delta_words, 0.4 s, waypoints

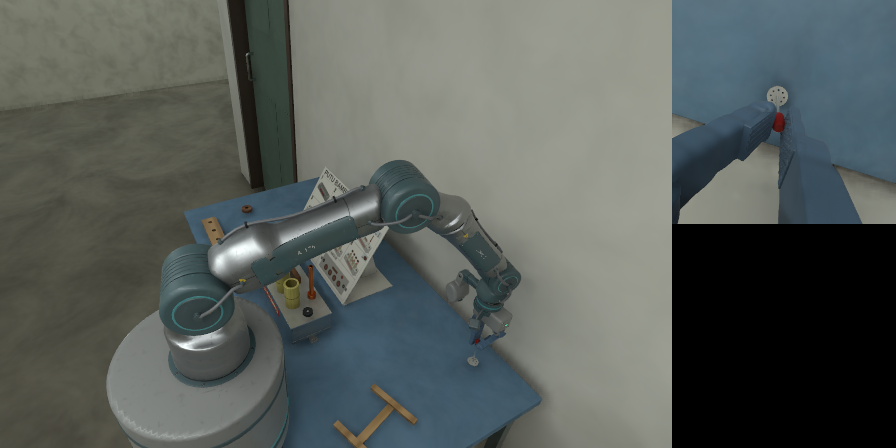R 390 917 713, 0 100 0, -53 0 85, 10. Base. Camera 1009, 1 60 80, 100 -1 0

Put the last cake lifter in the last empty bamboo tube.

R left 1 up 41 near 2 close 10
